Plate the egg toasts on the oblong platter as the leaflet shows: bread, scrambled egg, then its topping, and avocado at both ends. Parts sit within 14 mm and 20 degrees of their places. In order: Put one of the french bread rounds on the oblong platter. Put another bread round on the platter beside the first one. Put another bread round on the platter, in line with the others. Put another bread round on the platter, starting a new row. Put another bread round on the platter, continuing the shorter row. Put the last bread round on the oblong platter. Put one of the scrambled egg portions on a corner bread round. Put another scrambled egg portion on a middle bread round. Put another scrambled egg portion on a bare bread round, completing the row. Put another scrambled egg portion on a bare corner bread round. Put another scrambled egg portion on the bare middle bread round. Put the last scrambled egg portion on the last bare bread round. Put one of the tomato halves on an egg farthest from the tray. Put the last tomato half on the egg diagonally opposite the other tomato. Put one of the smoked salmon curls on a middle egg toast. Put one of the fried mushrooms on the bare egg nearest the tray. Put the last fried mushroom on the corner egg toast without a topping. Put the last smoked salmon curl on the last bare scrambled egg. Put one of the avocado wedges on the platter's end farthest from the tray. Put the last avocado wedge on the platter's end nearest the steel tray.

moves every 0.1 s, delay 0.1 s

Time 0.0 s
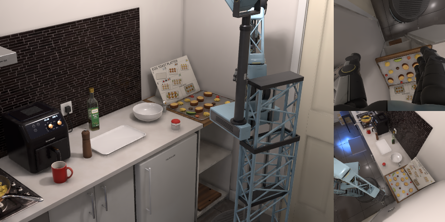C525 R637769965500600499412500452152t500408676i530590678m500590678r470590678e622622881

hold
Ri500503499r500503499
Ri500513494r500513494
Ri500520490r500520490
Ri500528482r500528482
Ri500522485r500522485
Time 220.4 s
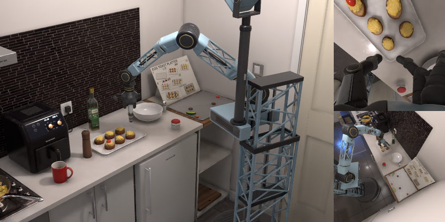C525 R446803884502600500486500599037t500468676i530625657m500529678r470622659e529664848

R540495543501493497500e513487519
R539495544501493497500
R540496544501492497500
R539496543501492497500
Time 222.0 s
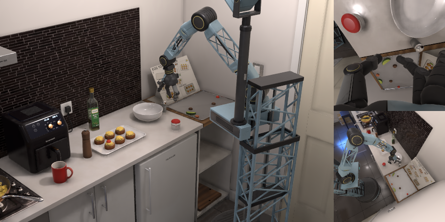C525 R512800956513599508445500584038t500468676i530625657m500529678r470622659e552650884

R540503543502493498500
R540503543502493498500
R539504543502493498500
R539505542502492498500
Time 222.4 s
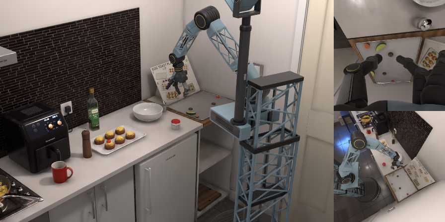C525 R528801973514598511436500577038t500468676i530625657m500529678r470622659e558650894

R540506542502492498500
R540507542502493498500
R540507542503493498500
R539508542503493499500
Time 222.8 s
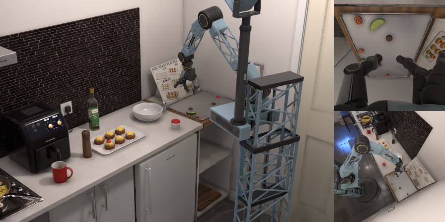C525 R545804991515598515428501570038t500468676i530625657m500529678r470622659e564653906

R539509542502492499500
R539511542502492498500
R539511542503493498500
R539512541502493499500
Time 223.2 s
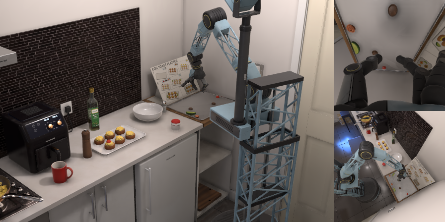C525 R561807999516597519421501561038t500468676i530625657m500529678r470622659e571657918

R538513541502494500500
R540516541502494499500
R538518540502495499500
R536519539502496500500
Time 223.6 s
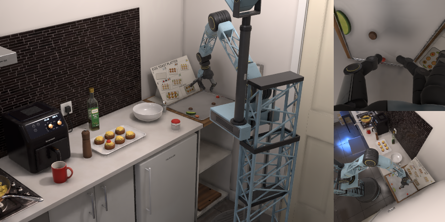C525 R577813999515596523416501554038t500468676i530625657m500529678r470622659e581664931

R534520537502497500500
R530521533
R524521526501498500500
R518520519
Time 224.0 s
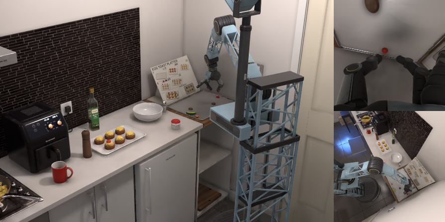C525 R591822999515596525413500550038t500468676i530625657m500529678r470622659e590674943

R511517511
R505514506
R502508502
R502503501501500500500
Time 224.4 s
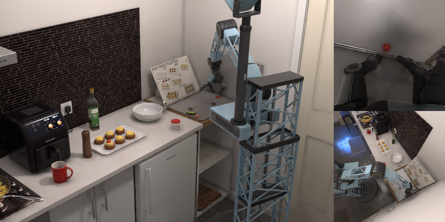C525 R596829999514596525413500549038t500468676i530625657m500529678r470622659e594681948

R501499500
hold
hold
hold
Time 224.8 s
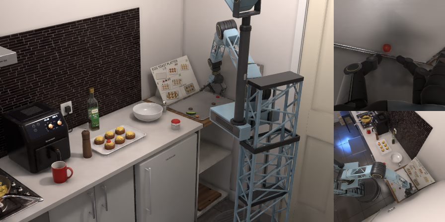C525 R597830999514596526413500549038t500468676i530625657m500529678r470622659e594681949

R500501500
R500502501
R500503502
R500503502
R500504501
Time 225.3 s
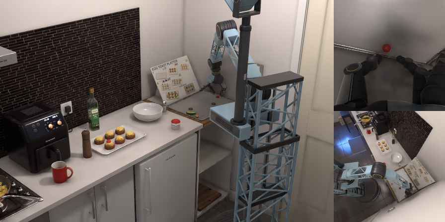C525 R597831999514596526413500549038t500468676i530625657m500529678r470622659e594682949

R500504500
R500504500
R500503500
R500503500
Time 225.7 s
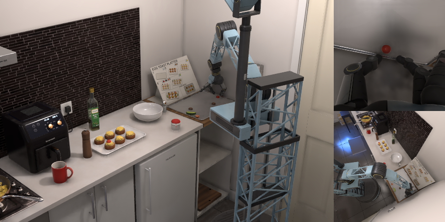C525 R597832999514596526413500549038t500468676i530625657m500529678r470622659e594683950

R499503500
R497503499
R496503499
R495502499
